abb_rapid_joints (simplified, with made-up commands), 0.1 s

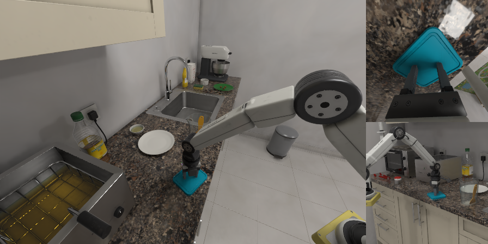R joints -35 46 93 0 41 48, 514 287 23, 0 0 -100, -21 -98 0, 40. Camera 192 448 554, 76 -30 -58, -37 -93 0
MoveAbsJ [-35.4,45.8,92.9,0.0,41.3,47.6], v10, fine, tool0;
g_MoveTo 39.5;

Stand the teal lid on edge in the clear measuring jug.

MoveAbsJ [-31.6,42.8,99.2,0.0,37.9,53.3], v300, fine, tool0;
g_MoveTo 39.7;
